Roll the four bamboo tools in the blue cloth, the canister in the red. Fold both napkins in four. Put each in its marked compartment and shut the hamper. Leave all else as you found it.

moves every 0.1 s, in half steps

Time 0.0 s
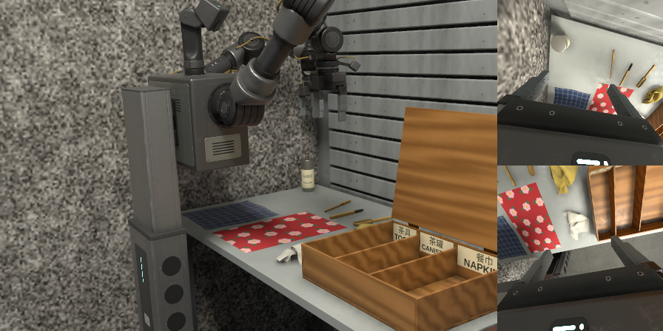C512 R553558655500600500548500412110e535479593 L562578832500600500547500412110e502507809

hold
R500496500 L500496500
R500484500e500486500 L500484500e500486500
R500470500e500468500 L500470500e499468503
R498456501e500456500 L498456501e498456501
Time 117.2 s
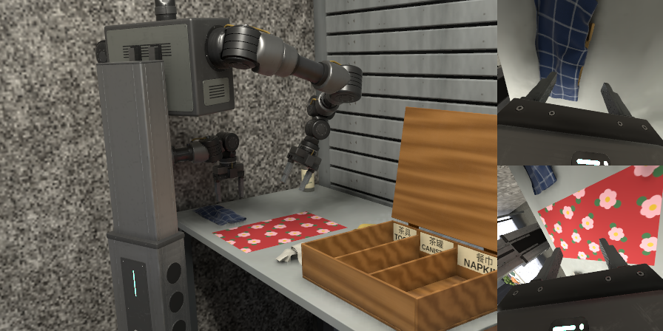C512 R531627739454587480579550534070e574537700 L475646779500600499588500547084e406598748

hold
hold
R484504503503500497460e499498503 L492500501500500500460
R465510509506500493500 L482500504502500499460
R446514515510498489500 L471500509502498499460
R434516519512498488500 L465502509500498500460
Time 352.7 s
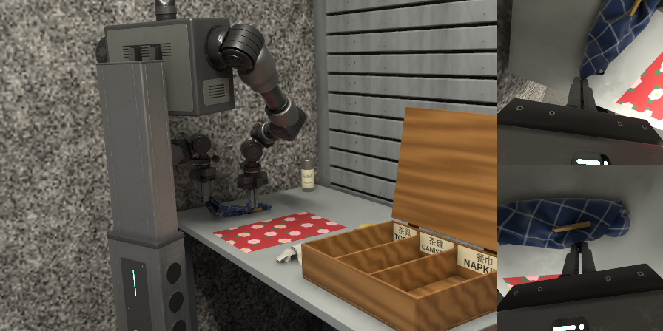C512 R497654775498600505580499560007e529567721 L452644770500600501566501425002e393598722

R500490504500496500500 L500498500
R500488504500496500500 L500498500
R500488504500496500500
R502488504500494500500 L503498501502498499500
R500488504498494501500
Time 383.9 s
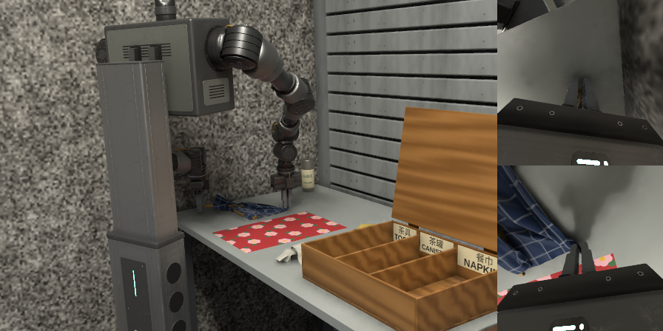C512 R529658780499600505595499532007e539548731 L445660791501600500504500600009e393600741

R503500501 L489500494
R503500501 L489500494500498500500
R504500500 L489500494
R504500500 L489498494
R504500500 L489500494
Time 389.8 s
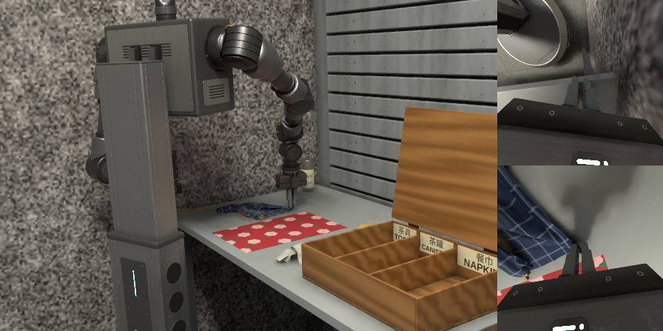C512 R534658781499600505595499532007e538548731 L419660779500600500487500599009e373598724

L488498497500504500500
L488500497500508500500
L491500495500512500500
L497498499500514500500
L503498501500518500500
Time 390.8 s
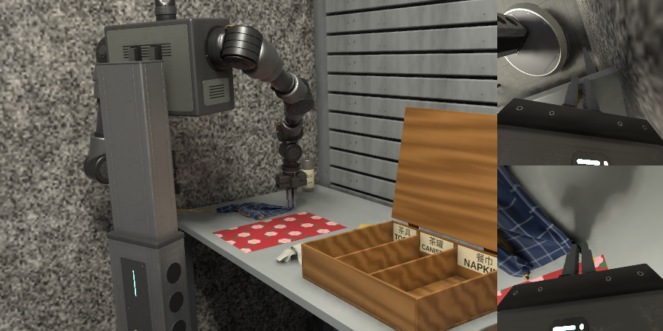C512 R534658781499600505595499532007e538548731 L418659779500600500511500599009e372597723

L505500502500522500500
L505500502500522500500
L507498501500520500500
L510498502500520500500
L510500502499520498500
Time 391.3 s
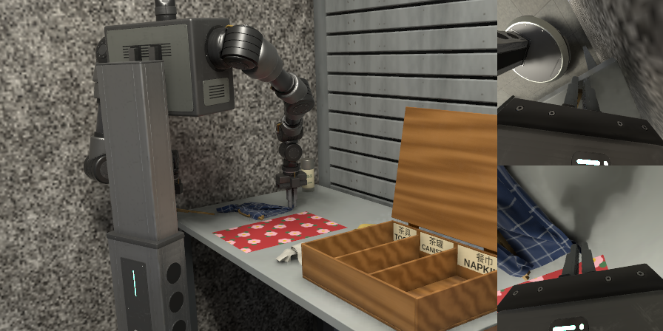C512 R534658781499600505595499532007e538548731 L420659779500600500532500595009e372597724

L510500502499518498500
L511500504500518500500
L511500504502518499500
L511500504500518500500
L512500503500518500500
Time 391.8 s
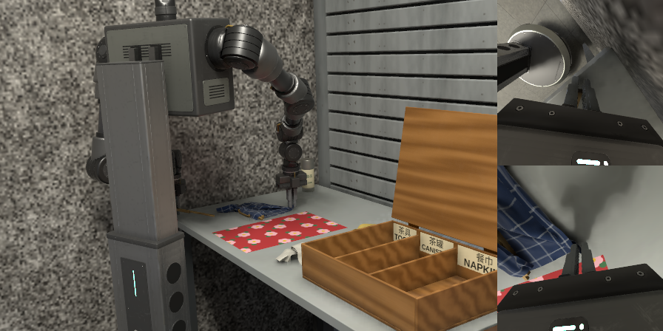C512 R534658781499600505595499532007e538548731 L423659780501600500547500588009e374598724

L512500503500518500500
L512500501500518500500
L511500504500518500500
L511500504500518500500
L512500503500518500500
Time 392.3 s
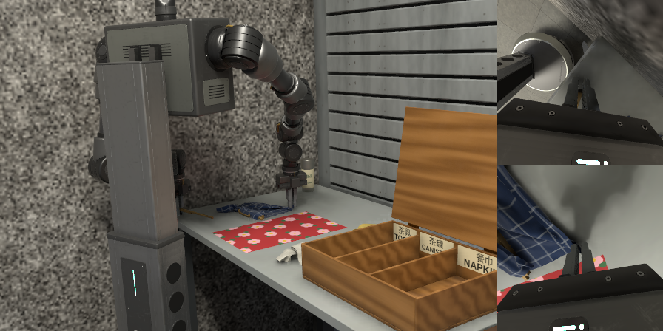C512 R534658781499600505595499532007e538548731 L426659781500600500561500579009e376598726

L512500503500518500500
L511500504500518500500
L511500504500518500500
L512500503500518500500
L512500503500518500500
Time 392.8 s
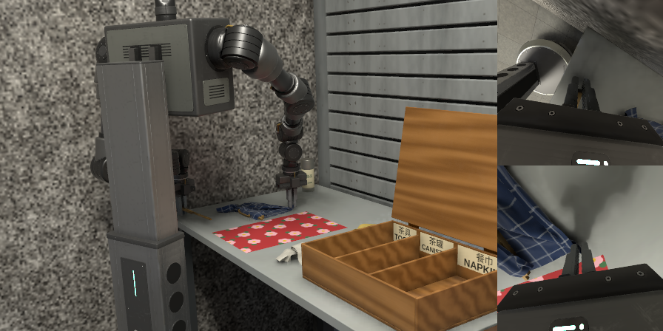C512 R534658781499600505595499532007e538548731 L429659782500600500573500568009e377598728

L512500501500518500500
L511500504500518500500
L511500504499518498500
L511500504499516498500
L510500502502514499500
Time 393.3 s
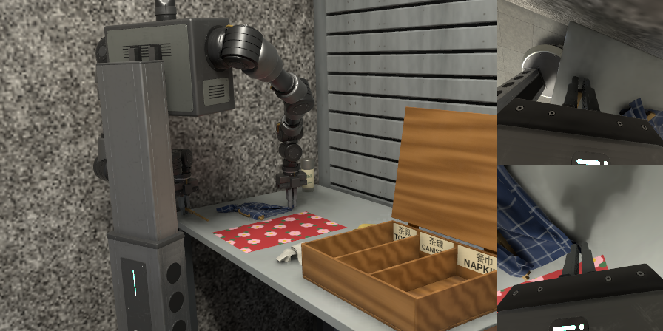C512 R534658781499600505595499532007e538548731 L431659783500600499582500557009e379599728

L507500501502510499500
L504500500500508500500
hold
hold
hold
L500500500
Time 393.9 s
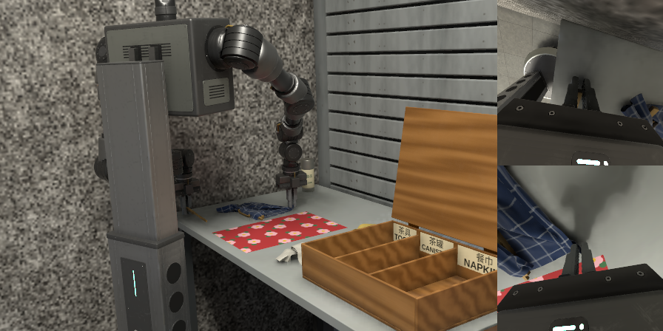C512 R534658781499600505595499532007e538548731 L433659783500600500586500551009e380599729

L500504500
L500506500
L500506500
L500506500
L500506500
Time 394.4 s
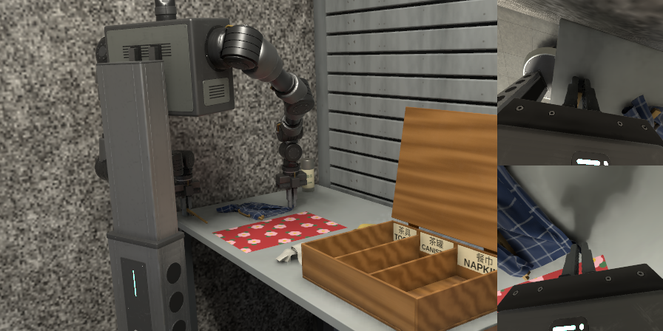C512 R534658781499600505595499532007e538548731 L433661783500600500586500551009e381599728

hold
hold
L500500500500500500515
L500498500
hold
hold
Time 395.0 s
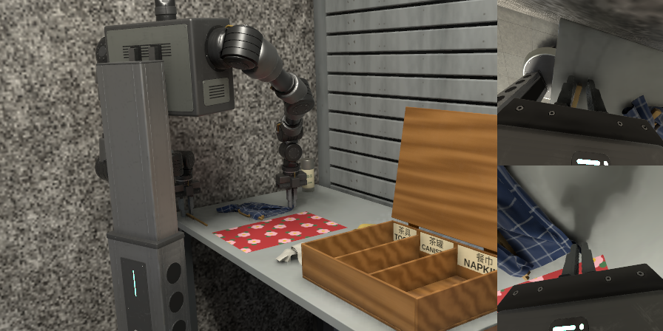C512 R534658781499600505595499532007e538548731 L433661783500600500586500551024e381599728

hold
hold
L500480500500500500504
L506458499
L524444505
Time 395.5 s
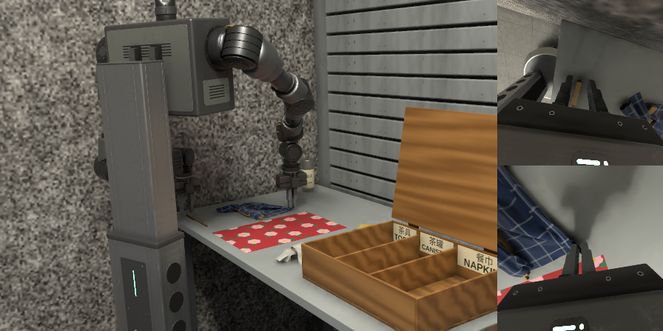C512 R534658781499600505595499532007e538548731 L433657783500600500586500551028e378599730

L543442509501502502500
L565452513503502501500
L577464516503502501500
L584472517501502502500
L584474517501502502500
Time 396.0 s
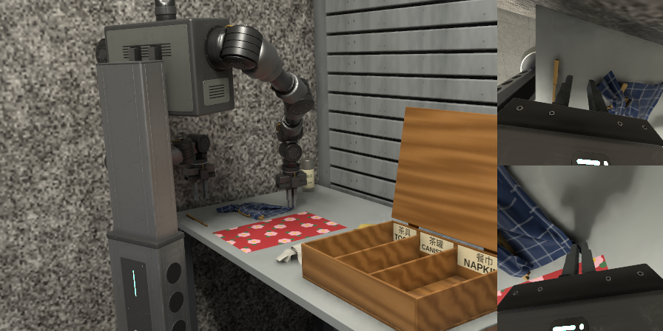C512 R534658782499600505595499532007e538548731 L450646787499600502587500549028e385599747

L584474517503502501500
L582472516
L576474514502502499500
L565480513503502501500
L551484510
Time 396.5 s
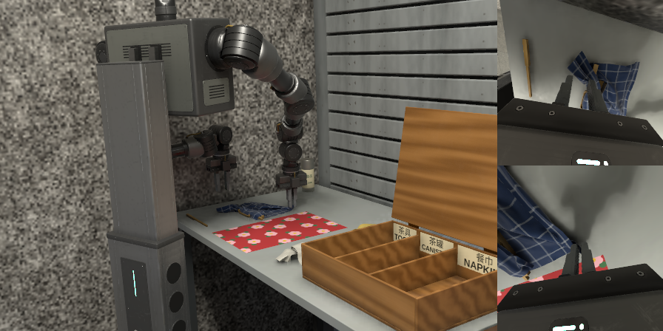C512 R534658782499600505595499532007e538548731 L470640791498600504588500548028e402597757

L534488507
L519494503
L505498502
hold
hold
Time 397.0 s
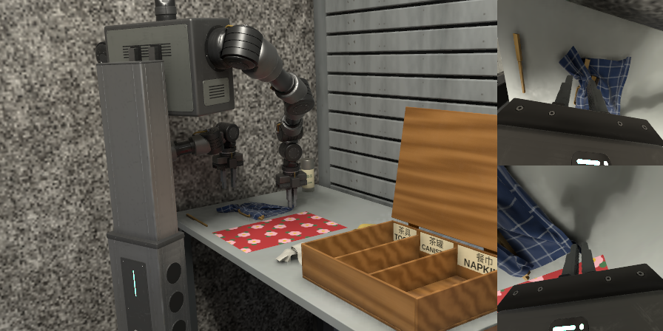C512 R534658781499600505595499532007e538548731 L474638792498600504588500548028e407595758

hold
L500510504500500500495
L499522512499500498500
L499534518497500497500
L501540522
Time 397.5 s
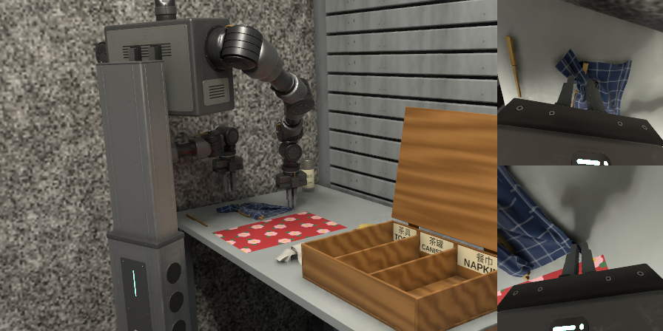C512 R534658781499600505595499532007e538548731 L474643795499600503588500548023e408596756

L500542524497500499500
L500544524497500497500
L501546522497500497500
L501546517
L500542511
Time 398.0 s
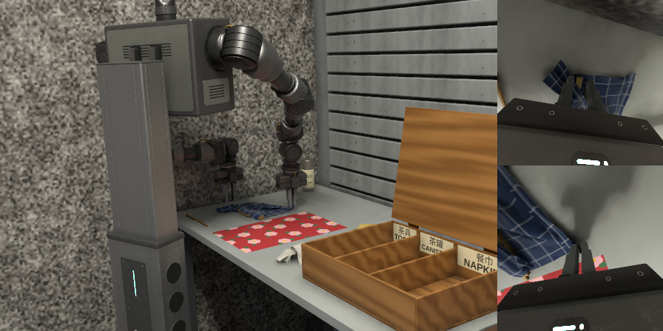C512 R534658781499600505595499532007e538548731 L474654800500600500588500548023e414595753

L500538504
L499530503500500500500
L500522500
hold
hold
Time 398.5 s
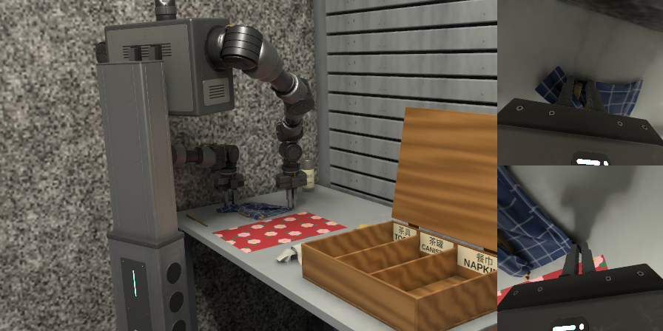C512 R534658781499600505595499532007e538548731 L475661800500600500588500548023e416595752

hold
L498500501500500500490
L498500501500500500490
L500500500500500500490
hold
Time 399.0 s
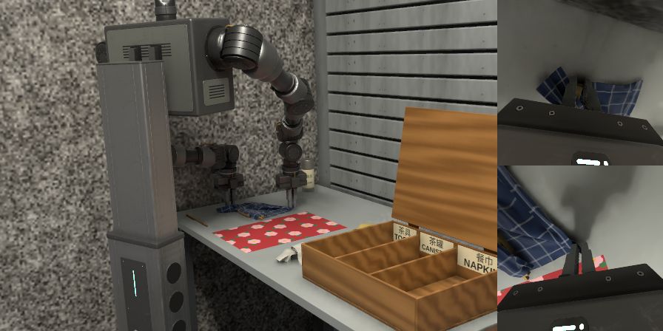C512 R534658781499600505595499532007e538548731 L474661801500600500588500548013e416595752

L500500500500500500493
L500500500500500500493
L499500498500500500494
L499500498500500500494
L500500500500500500494
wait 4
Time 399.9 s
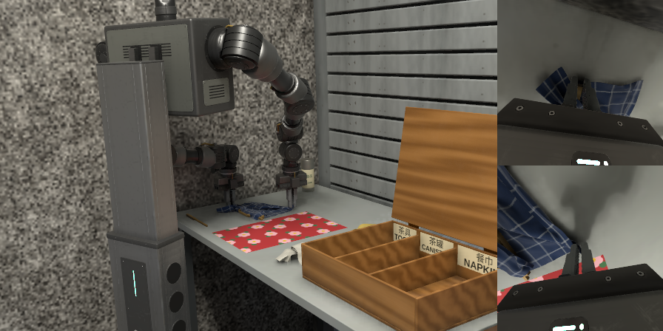C512 R534658781499600505595499532007e538548731 L474661801500600500588500548011e416595752

L502500499500504500500
L505498502500512500500
L509496505500518500500
L510498507500520500500
L511500506500520500500
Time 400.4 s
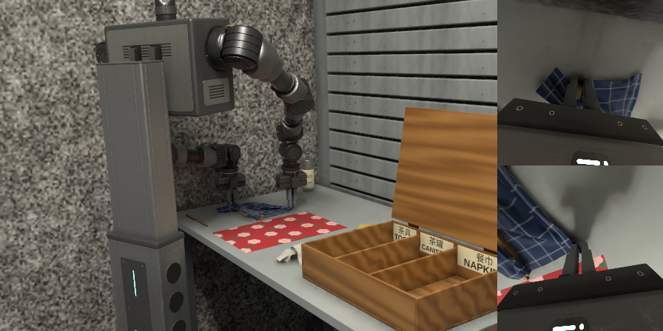C512 R534658781499600505595499532007e538548731 L476661801500600500593500536011e417594753

L512498503499520498500
L512498503500520500500
L510500502500522500500
L511500504500522500500
L512500503500522500500
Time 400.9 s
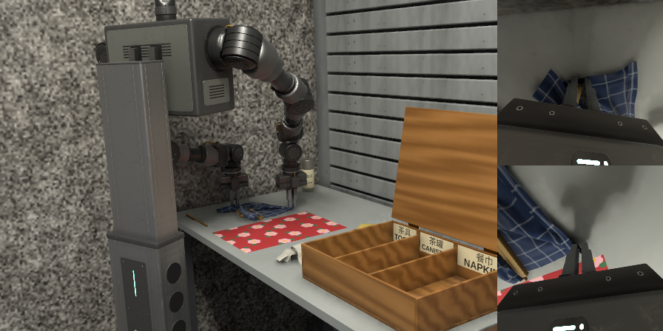C512 R534658781499600505595499532007e538548731 L479661802500600500598500518011e419593755

L512498503500522500500
R500500500500500500495 L512498501500522500500
L511500500500520500500
R500500500 L511500500500518500500
hold
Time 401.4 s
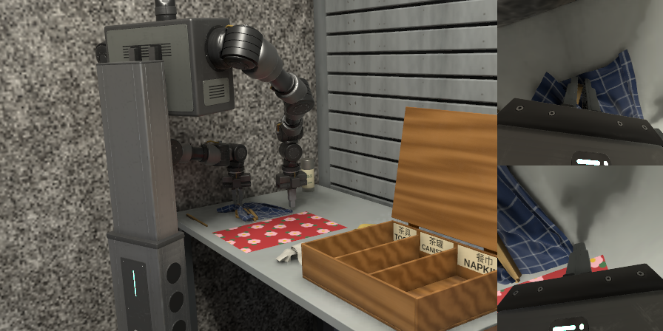C512 R534658782499600505595499532000e538548731 L482661803500600500600500501011e421592756

L503498501499504498500
L500500500
hold
hold
hold
R497480497500500500540
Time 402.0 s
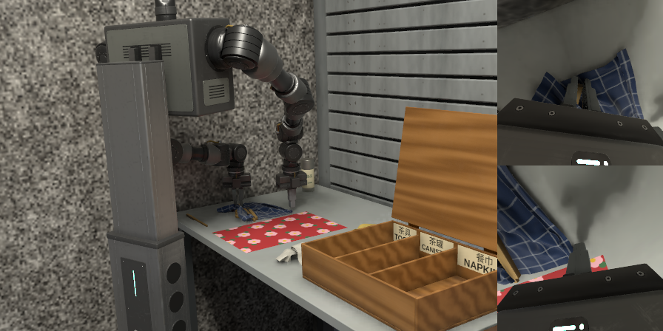C512 R534658781499600505595499532000e538548731 L482661803501600500600499500011e421592756

R489460494500500500540
R473446488502502499540 L500498500
R452448480503506501540
R433466473503508503531
R421486470505510502500
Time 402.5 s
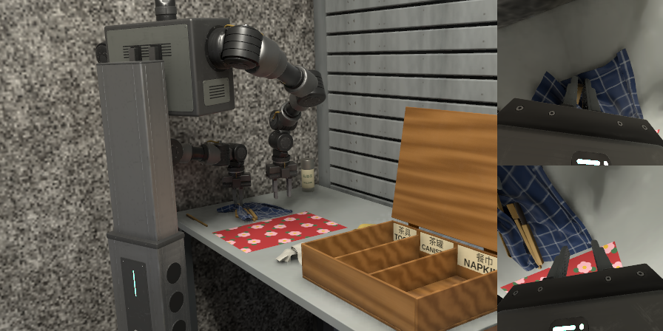C512 R523647777499600508596499528044e548542728 L482660803501600500600499500011e421592756

R414498468505512502500e496514495
R412502469505512502500e488518499
R414502468505512502500e483520501
R413502467505512502500
R415500468505512502500
